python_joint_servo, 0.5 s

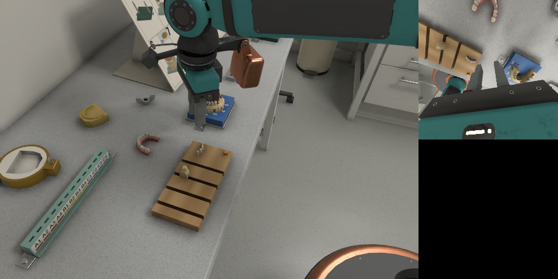R joints 9 -2 105 0 78 130, 623 -92 78, 0 0 -100, 65 -76 0, 26. Camera 430 401 522, 23 -68 -70, -94 -34 3
arm.servo_j([0.163, -0.041, 1.825, 0.001, 1.354, 2.276])
arm.gripper.move(0.026)

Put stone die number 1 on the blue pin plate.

arm.servo_j([-0.025, -0.082, 1.871, 0.004, 1.347, 1.713])
